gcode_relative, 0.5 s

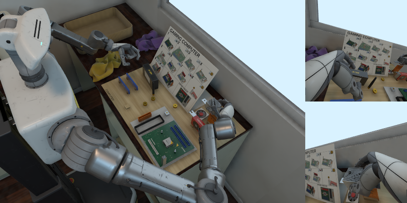R 714 -164 172, 3 78 -62, 100 -4 0, 43, tips 14 20 134, 26 79 135, 7 80 135, -11 46 60. L 529 299 185, 13 -76 -64, -99 -17 -1, 29, tips 15 -19 123, 16 -82 124, 7 -47 80, -11 -43 71. Base. Camera 81 -602 1133, 33 51 -79, 84 -54 0

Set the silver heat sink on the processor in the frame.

T1 G91 G1 X-133.5 Y3.3 Z-10.4 A-0.2 B0.0 C-0.4 S28.3
